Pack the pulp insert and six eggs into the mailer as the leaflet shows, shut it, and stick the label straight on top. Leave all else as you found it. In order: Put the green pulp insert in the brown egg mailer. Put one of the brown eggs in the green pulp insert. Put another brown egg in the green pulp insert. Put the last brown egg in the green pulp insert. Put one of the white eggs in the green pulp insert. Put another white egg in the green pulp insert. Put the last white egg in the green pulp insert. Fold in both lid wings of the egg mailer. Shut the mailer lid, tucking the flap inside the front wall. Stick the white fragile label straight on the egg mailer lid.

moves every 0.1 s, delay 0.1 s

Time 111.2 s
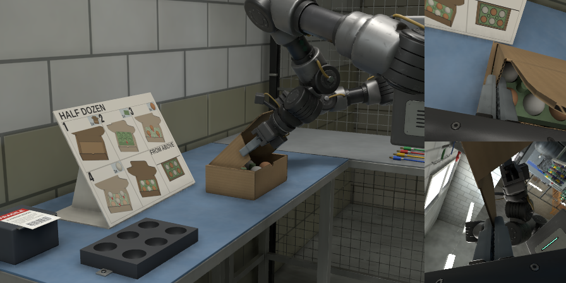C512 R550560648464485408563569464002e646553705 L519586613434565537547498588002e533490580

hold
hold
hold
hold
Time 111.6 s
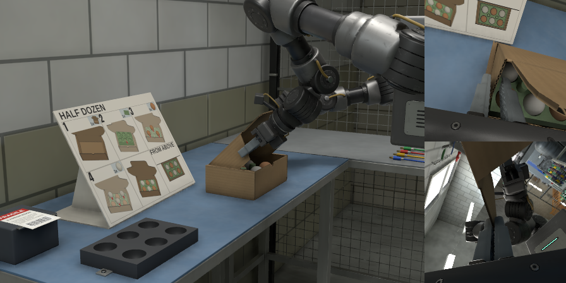C512 R551560648464485408563569464002e646553705 L519587613434565537548498588014e533490579

hold
hold
hold
L510489491e519481508
L516479481e529469509
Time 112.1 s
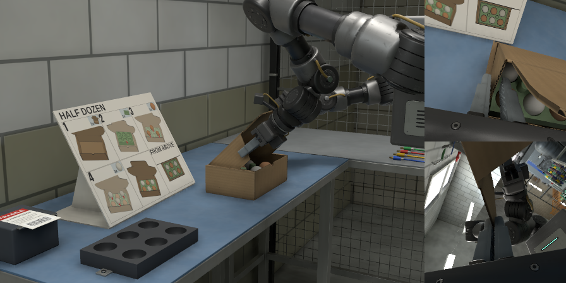C512 R551560648464485408563569464002e646553705 L519587613434566537547497588014e535488580

L506475471499500499500e513467493
L488478468498499497500e481473467
R499500499 L473474481496499494500e457473439
L468469500494500491500e451476423
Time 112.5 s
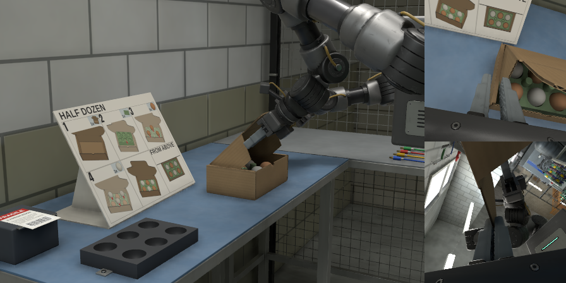C512 R551560648464485408563569464002e646553705 L521578604435567537547498588014e536478576

L469463514493501489500
L473466521493502488540
L481485531494502489540
L489507541494501490540
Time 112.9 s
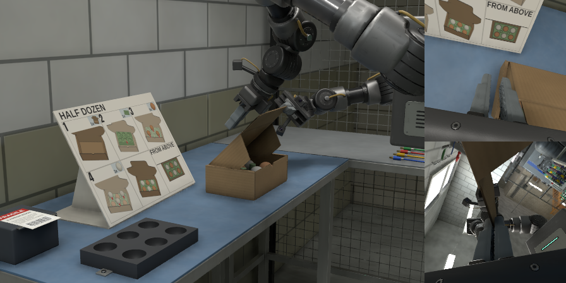C512 R551560647464485408563569464002e646553705 L509565607445578530547499588014e521470549

L496524547494501490540
L498528548495500491540
L499529546495500491540
L499528545495501492540
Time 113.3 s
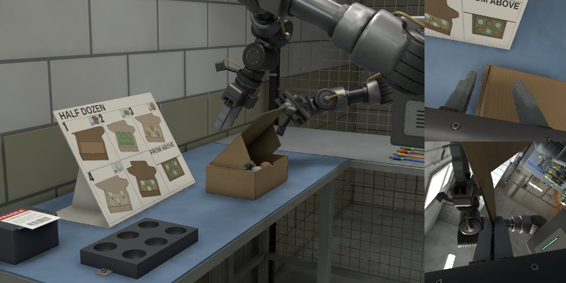C512 R551560647464485408563569464002e646553705 L505573626459588523548500588067e522482561

L500529545495501492536e518530541
L500529546495501492500
L500528544495500492500
L499529541496500493500
